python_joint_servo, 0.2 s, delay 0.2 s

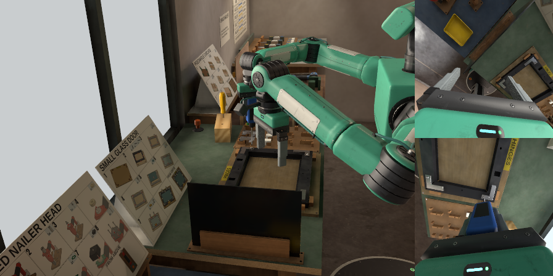R joints 99 39 -91 97 -82 92 -54, 609 -181 189, 1 2 -100, 93 37 2, 42. L joints 118 74 -91 111 -72 111 -106, 462 421 309, -1 0 -100, 56 -83 0, 110. Torso joints 572. Base. Camera 342 1461 821, 25 -88 -41, -97 -25 -6
right.servo_j([1.735, 0.682, -1.593, 1.688, -1.439, 1.614, -0.939])
right.gripper.move(0.042)
left.servo_j([2.055, 1.289, -1.583, 1.939, -1.264, 1.941, -1.844])
left.gripper.move(0.110)
torso.move(0.572)
base.move(0.000, 0.000, 0.000)

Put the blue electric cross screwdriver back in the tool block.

right.servo_j([1.755, 0.685, -1.581, 1.684, -1.420, 1.639, -0.930])
right.gripper.move(0.032)
left.servo_j([2.054, 1.291, -1.584, 1.942, -1.265, 1.939, -1.844])
